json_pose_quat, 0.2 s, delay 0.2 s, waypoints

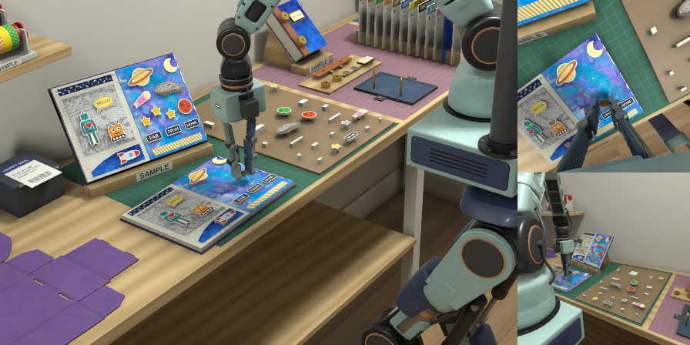R 416 280 54, -1 -1 -100, -27 -96 1, 21. Base. Camera -633 1444 917, 57 -66 -49, -77 -63 -4
{"arm": {"position": [0.416, 0.280, 0.054], "rotation": [0.004, 0.990, -0.138, -0.002], "gripper": 0.021}, "base": [0.000, 0.000, 0.000]}

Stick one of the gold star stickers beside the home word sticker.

{"arm": {"position": [0.417, 0.279, 0.043], "gripper": 0.017}}
